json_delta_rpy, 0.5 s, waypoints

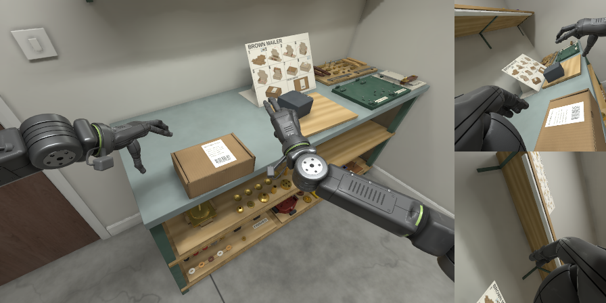R 651 -73 219, 92 12 -37, 30 38 87, 81, tips 13 -10 103, 20 89 104, 5 90 105, -8 33 56, -18 33 50. L 493 214 211, 27 -31 -91, -85 36 -37, 81, tips 12 17 100, 17 -92 103, 3 -95 102, -11 -96 99, -24 -93 82. Base. Head 5 42. Camera 137 9 548, 74 7 -67, 10 -100 0

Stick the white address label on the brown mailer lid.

{"done": true}
